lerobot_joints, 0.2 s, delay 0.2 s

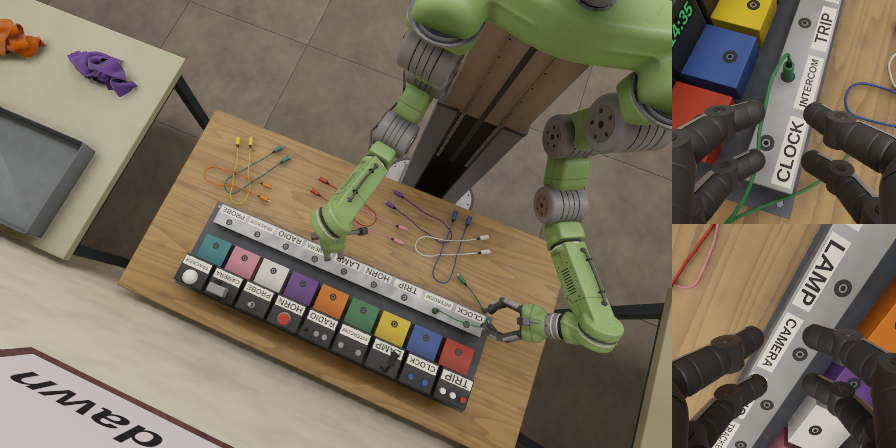R joints 10 -25 71 66 59 -147 19, 456 -257 163, -1 -1 -100, 87 50 -1, 24, tips 18 -20 146, 18 20 147, -18 20 147, -18 -20 147. L joints 27 -18 58 65 97 -140 55, 479 217 159, 16 -65 -74, -97 -26 2, 24, tips 18 20 146, 18 -20 147, -18 -20 147, -18 20 147. Torso joints 793. Base. Camera 652 -160 1237, -23 -10 -97, -40 92 0
{"right_j1.pos": 10.0, "right_j2.pos": -25.2, "right_j3.pos": 71.1, "right_j4.pos": 66.4, "right_j5.pos": 59.2, "right_j6.pos": -146.8, "right_j7.pos": 19.4, "right_grip.pos": 19, "right_thumb_x.pos": 18.4, "right_thumb_y.pos": -19.9, "right_thumb_z.pos": 146.4, "right_index_x.pos": 18.4, "right_index_y.pos": 19.9, "right_index_z.pos": 146.8, "right_middle_x.pos": -18.4, "right_middle_y.pos": 19.9, "right_middle_z.pos": 146.8, "right_ring_x.pos": -18.4, "right_ring_y.pos": -19.9, "right_ring_z.pos": 146.8, "left_j1.pos": 27.2, "left_j2.pos": -18.2, "left_j3.pos": 57.6, "left_j4.pos": 64.9, "left_j5.pos": 97.4, "left_j6.pos": -139.7, "left_j7.pos": 54.7, "left_grip.pos": 19, "left_thumb_x.pos": 18.4, "left_thumb_y.pos": 19.5, "left_thumb_z.pos": 146.3, "left_index_x.pos": 18.4, "left_index_y.pos": -20.1, "left_index_z.pos": 146.7, "left_middle_x.pos": -18.4, "left_middle_y.pos": -20.5, "left_middle_z.pos": 146.7, "left_ring_x.pos": -18.4, "left_ring_y.pos": 20.3, "left_ring_z.pos": 146.7, "t1.pos": 792.9, "forward.pos": 0.0, "left.pos": 0.0, "turn_left.pos": 0.0}

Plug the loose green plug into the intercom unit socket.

{"right_j1.pos": 9.6, "right_j2.pos": -24.1, "right_j3.pos": 70.5, "right_j4.pos": 65.5, "right_j5.pos": 58.8, "right_j6.pos": -146.5, "right_j7.pos": 19.5, "right_grip.pos": 19, "right_thumb_x.pos": 18.4, "right_thumb_y.pos": -19.9, "right_thumb_z.pos": 146.4, "right_index_x.pos": 18.4, "right_index_y.pos": 20.2, "right_index_z.pos": 146.9, "right_middle_x.pos": -18.4, "right_middle_y.pos": 20.2, "right_middle_z.pos": 146.9, "right_ring_x.pos": -18.4, "right_ring_y.pos": -20.2, "right_ring_z.pos": 146.9, "left_j1.pos": 27.1, "left_j2.pos": -16.9, "left_j3.pos": 56.8, "left_j4.pos": 64.0, "left_j5.pos": 97.0, "left_j6.pos": -139.2, "left_j7.pos": 54.3, "left_grip.pos": 19, "left_thumb_x.pos": 18.4, "left_thumb_y.pos": 19.6, "left_thumb_z.pos": 146.3, "left_index_x.pos": 18.4, "left_index_y.pos": -20.2, "left_index_z.pos": 146.7, "left_middle_x.pos": -18.4, "left_middle_y.pos": -20.4, "left_middle_z.pos": 146.8, "left_ring_x.pos": -18.4, "left_ring_y.pos": 20.6, "left_ring_z.pos": 146.8, "t1.pos": 792.9, "forward.pos": -1.8, "left.pos": -0.8, "turn_left.pos": 0.0}
